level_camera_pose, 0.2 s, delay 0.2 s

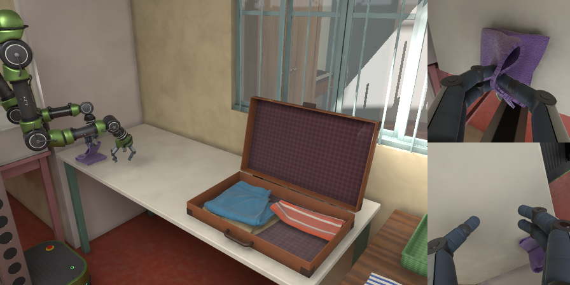R -511 828 1752, -23 95 20, -93 -15 -35, 55, tips 0 -37 145, 12 36 147, -12 36 146. L -739 825 1934, -29 92 25, 70 38 -60, 0, tips 0 6 141, 12 -9 144, -12 -9 144. Base. Camera 1699, -1 39 92, 100 2 0
R372707688477595520407485465055t500500500i500500500m500500500 L315706734471592525570538440000t500500500i500500500m500500500 B500500500

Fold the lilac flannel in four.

R372707688477595520407485465056t500499500 L308702739476595520572531438000t500478487i500520490m500519491
